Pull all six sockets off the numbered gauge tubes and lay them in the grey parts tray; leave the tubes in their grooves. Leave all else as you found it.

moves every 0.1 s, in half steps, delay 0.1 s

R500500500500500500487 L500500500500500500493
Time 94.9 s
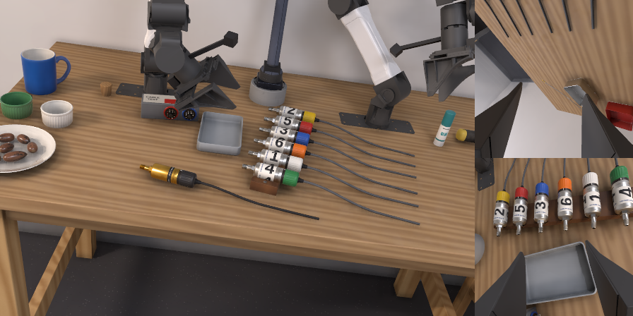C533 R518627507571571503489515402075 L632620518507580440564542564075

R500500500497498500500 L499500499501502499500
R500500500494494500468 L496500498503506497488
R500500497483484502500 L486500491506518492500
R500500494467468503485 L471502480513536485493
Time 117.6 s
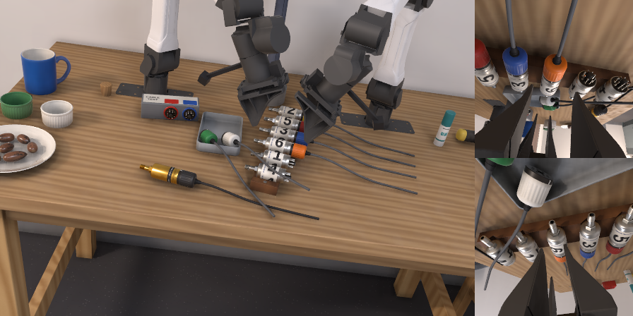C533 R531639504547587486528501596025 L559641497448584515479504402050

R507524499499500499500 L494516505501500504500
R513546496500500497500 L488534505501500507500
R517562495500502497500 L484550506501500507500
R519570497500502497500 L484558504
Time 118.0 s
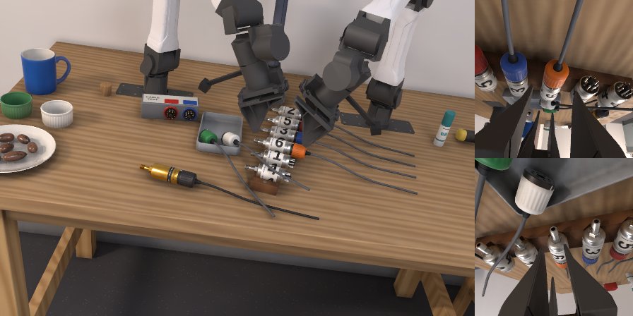C533 R533645504548587486527501596025 L558645498447583515479504402050

R517568498 L483556502
R513556499 L486546502
R510540499 L489532502
L493518501
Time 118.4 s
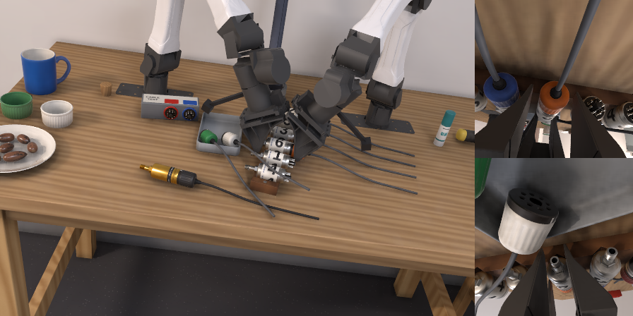C533 R536656503549586486528500596025 L556654498446583515478504402050

hold
R501504499
R501504499500500500475 L500502503501500501460
L500502503501500501460
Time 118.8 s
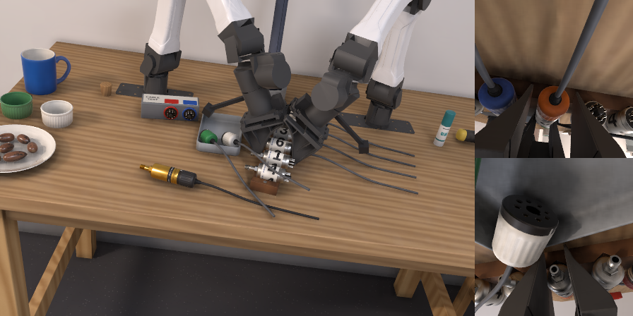C533 R536658504549586486528500596024 L555656498446583515479504402049

L499500501501500501461
L499500501
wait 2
L514504501500498494500
L531506499501496489500
L554512497500496479500
L575516499500494467500
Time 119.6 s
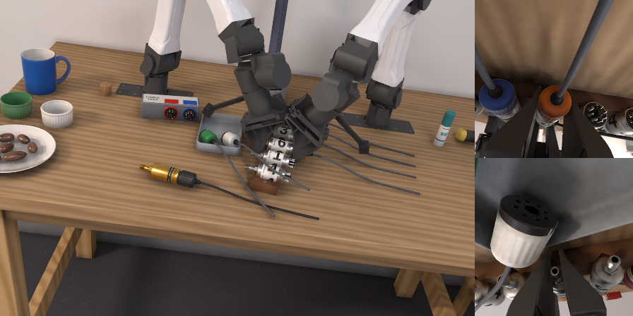C533 R536658503549586486527500596013 L556656498446583515479504402031

L596516499499490455500
L618516498498488445500
R497502500499500501500 L635518499497488435500
L650520501498486429500
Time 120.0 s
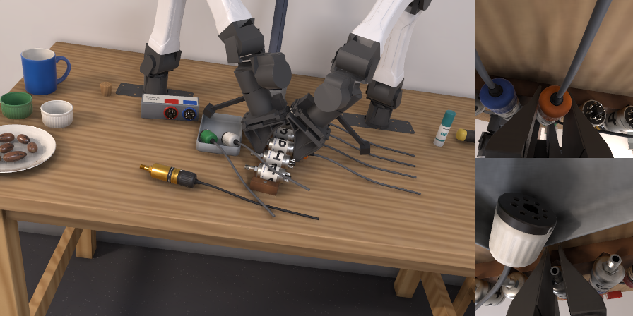C533 R537658503549586486528500596013 L558655497446583515479503402031

L654520503496486425500
L607508511500494446500
hold
L524498503
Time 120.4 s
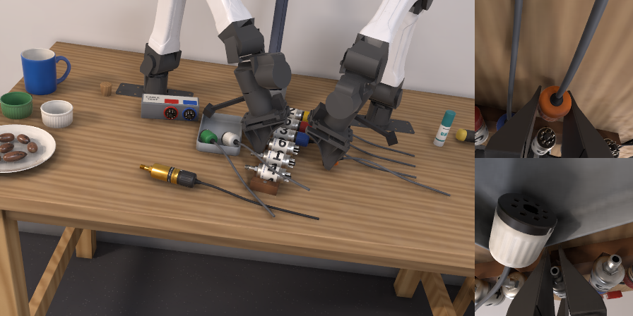C533 R537658503549586486528500596013 L576658496472595510486507401031

L510498499
hold
hold
hold
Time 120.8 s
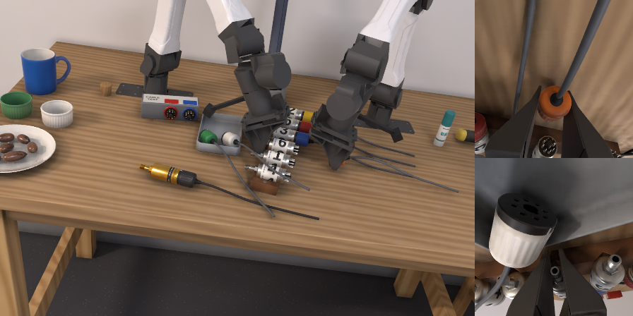C533 R537658503549586486528500596013 L579658497476597511487508401031

hold
hold
hold
R499502499499500501512 L504484499
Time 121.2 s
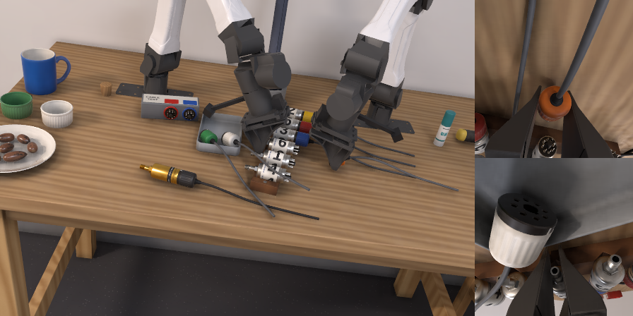C533 R537658503549586486528500596013 L579658497476597511487508401031

R499498499 L504466499
R497478500 L503446497
R491452502501500501500 L501430499
R468424497503508503500 L487422504
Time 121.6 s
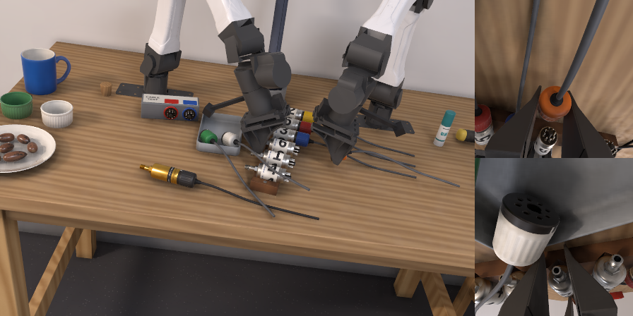C533 R536657503549586485528501596025 L579653497476597511487508401031

R432410494504516504500 L467426511
R391408494507524507500 L428448519499504499500
R360416498508532509500 L394472526499514501500
R344442499508536509500 L365490534500532506500
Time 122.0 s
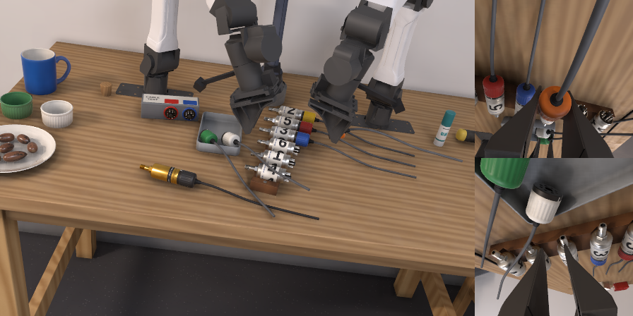C533 R525642502545588483537499593025 L572640499477597510486507401031

R339470498507538507500 L352496540498552510500
R343490497507538507500 L346498545498564513500
R346496497507536507500 L345498547496572517500
R366498495505532506500 L349500548495572518500
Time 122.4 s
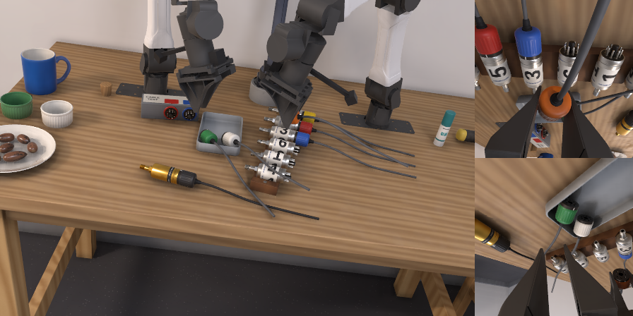C533 R496634501535591476559499581025 L546638506475595516458504409031

R390500495504526504500 L355502549496572520500
R432500497501518501500 L384502539496562517500
R466498498 L414500527498552515500
L450500516498532510500
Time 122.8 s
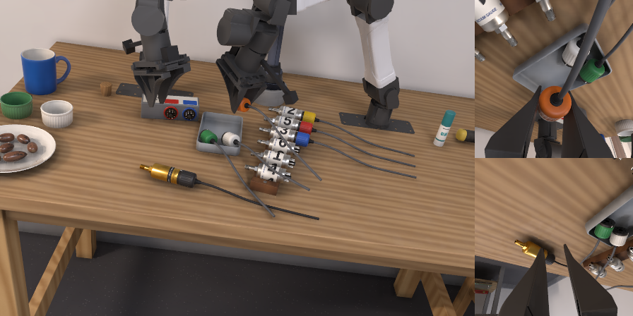C533 R474634500527592473572499569025 L520638514473593525423494436031

L476500509500516506500
hold
hold
hold
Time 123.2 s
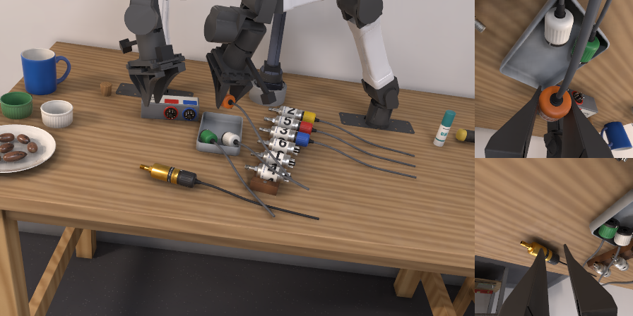C533 R473634500526592472573500568025 L513638516472592528415490448031

L494512503
L487526504
L479546503
L473562503
L476576503
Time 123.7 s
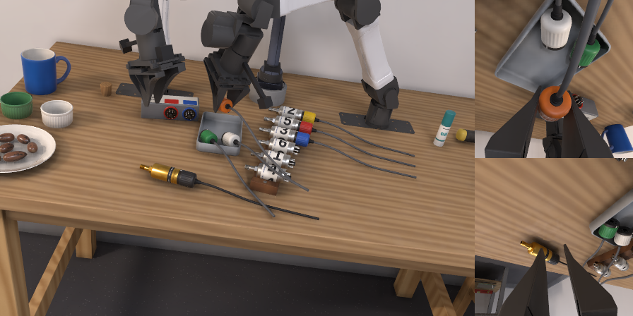C533 R473634500526592472573500568025 L511642516472592528415490448031

L481576503
L489562502
L493542501500500500510
L496522501500500500506
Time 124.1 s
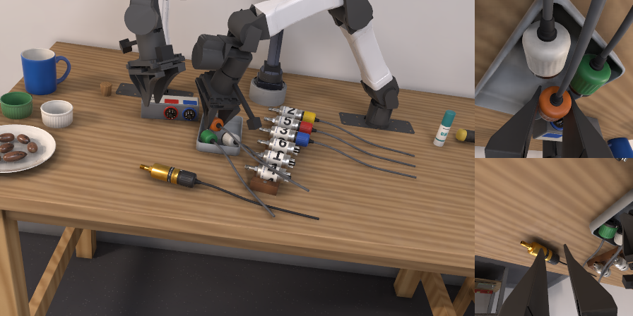C533 R473634500526592472573500568025 L508655517472592528415490448031

L499512501
hold
hold
hold
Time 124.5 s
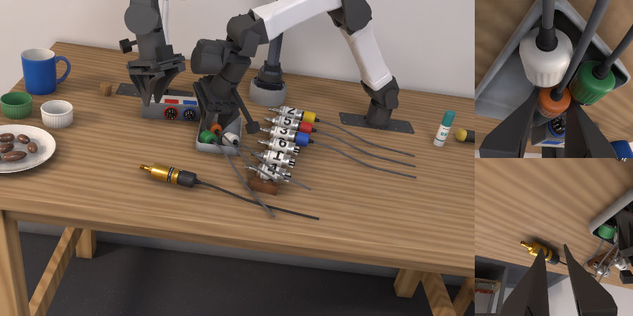C533 R473634500526592472573500568025 L508657517472592528415490448037

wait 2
L497492500
L499472499
L500446500
R503498503 L508430500
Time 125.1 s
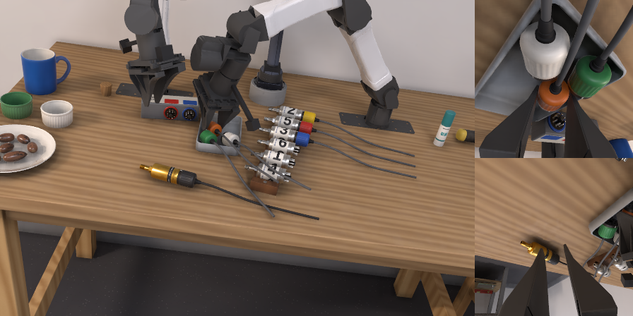C533 R473634500526592472573500568025 L507654517472592528415490448037

R513500505501496499500 L538428497501490501500
R531500510501492499500 L572442496504476502510
R570502520500482497500 L612464492507458502500
R605504532499474496500 L636482489511444503504
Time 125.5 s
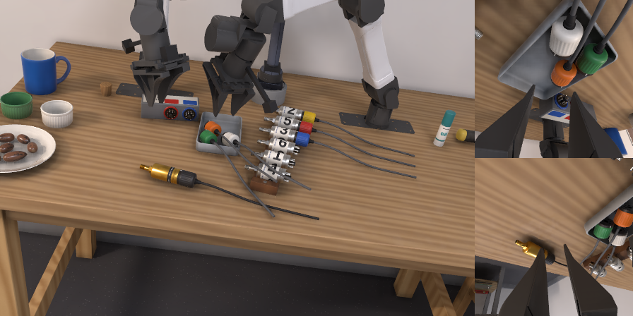C533 R477634501528592473571499570025 L516642516469591527420491440047

R633504539497468494500 L648492487515436505500
R647502542496464496500 L648498487520434507500
R649506545495464494500 L646502488521434508500
R646514548495464494500 L641504491521438508500
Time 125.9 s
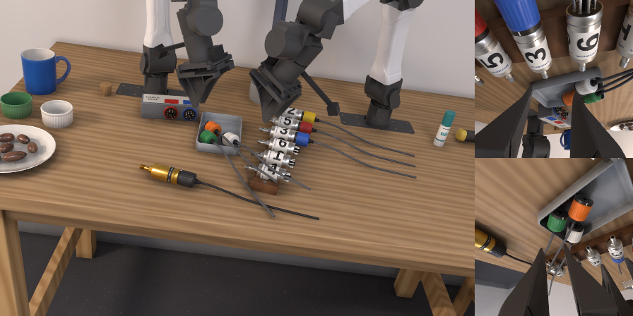C533 R502634508536591479554498584025 L543641512457588520451496413049

R644520550495464491500 L608502496517452506500
R637524549493466493500 L571498500513468505500
R606524536495474494500 L535498503507482505500
R577522522496482496500
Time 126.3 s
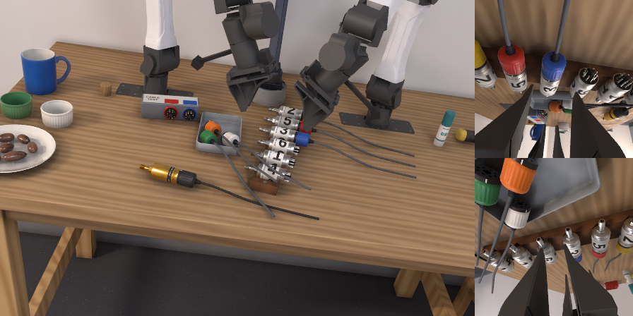C533 R528638516545588484533500594025 L562641510449585515477503403049

R542514510
hold
L499498501
hold
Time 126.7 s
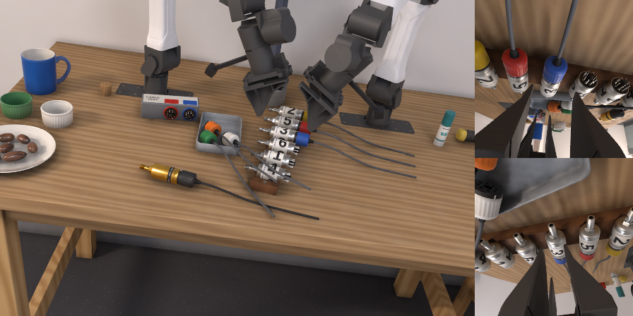C533 R535640518547587486528500596025 L563641511448584514479504402049

hold
R504508496499500499500 L497506503503500503500
R509520495 L494516503
R514540495 L488532505503500506500
R519556494500502497500 L484546504503500506500
R520566492 L481554503
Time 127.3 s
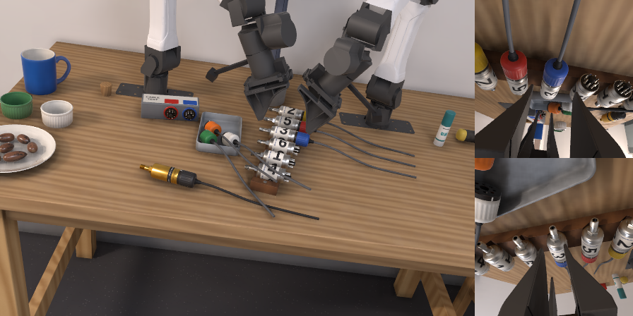C533 R536644518548587486527500596025 L562644511447584515479504402049

R519568494 L481556503
R516556496499500499500 L487546504
R513542499 L490534504
R507524499 L494518503
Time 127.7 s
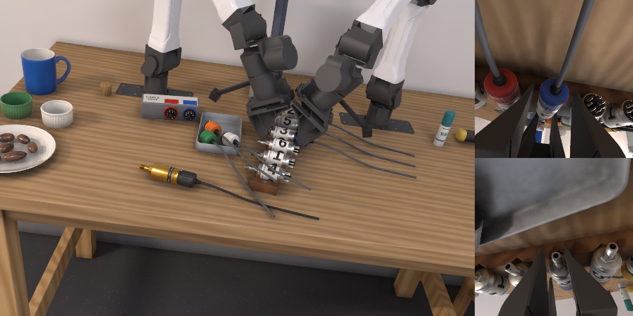C533 R539655517549586486528500596025 L559653512446583516478505402049

hold
hold
R503504497500502500475 L497504500500500500460
L497504500500500500460
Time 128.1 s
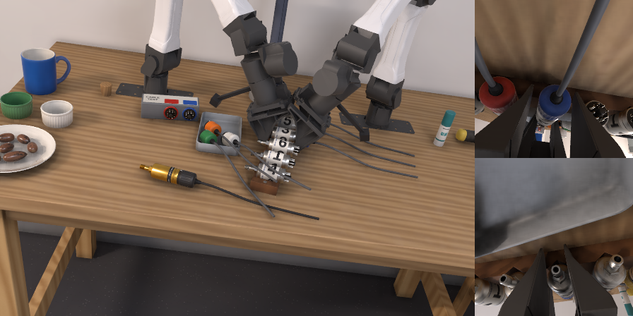C533 R540658517549586486527500596025 L559655512446582516478505403049

L497504497499498501460
hold
hold
L497502497
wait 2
L513506496497498494500
L531508496499496487500
L555512495498494477500
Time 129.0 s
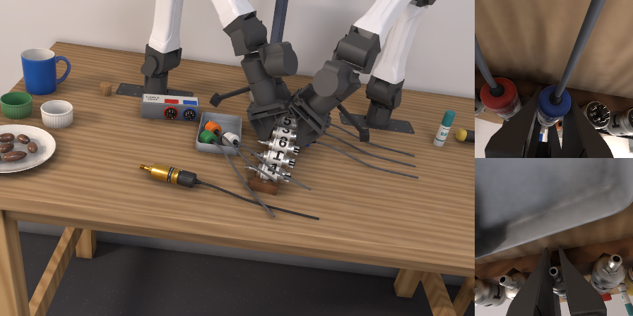C533 R540658517549586487528499596013 L559656512446582517478505403031

L576514501499492466500
L599518502499490455500
L621524506498488442500
L640526508499488433500
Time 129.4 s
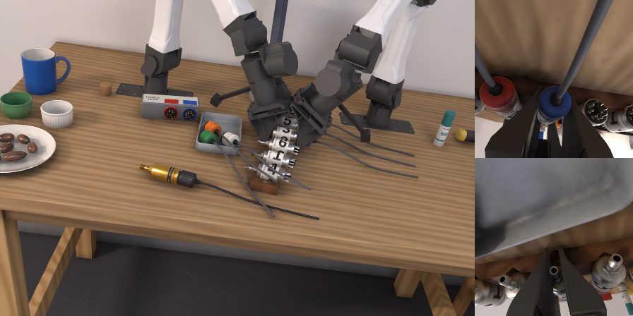C533 R540658517549586486528499596013 L560655511445582515479504402031

R502504496497498500500 L650526510499488425500
L652524513499486422500
L597508517502494449500
L550500511
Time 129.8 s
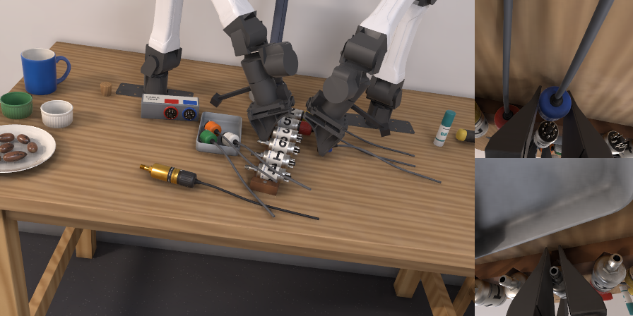C533 R540658517549586486529499596013 L576658511468594511485507401031

hold
hold
hold
hold
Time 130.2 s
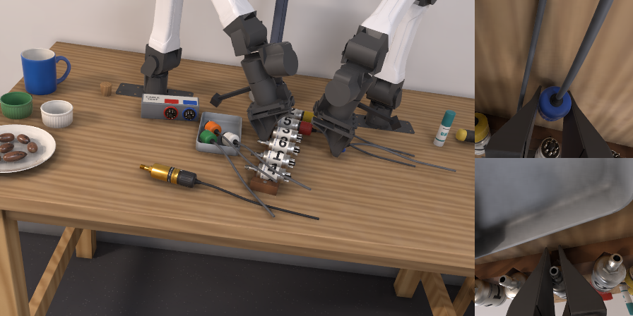C533 R540658517549586486529499596013 L582658512477597512487509401031

hold
hold
hold
hold
